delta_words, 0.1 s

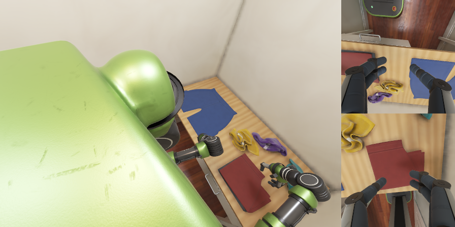R 545 776 113, 12 99 3, 39 -2 -92, 49, tips 0 -34 146, 12 33 147, -12 33 147. L 214 796 285, 17 99 4, -40 3 91, 49, tips 0 34 145, 12 -33 147, -12 -33 147. Base. Head 65 55. Camera 1839, 0 82 57, 100 0 0

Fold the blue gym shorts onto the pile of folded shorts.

R right 21 up 15 away 27 cw 11 tipleft 3 open 1t500500500i500500500m500500500 L left 9 up 21 away 4 cw 11 tipleft 4 open 1t500500500i500500500m500500500
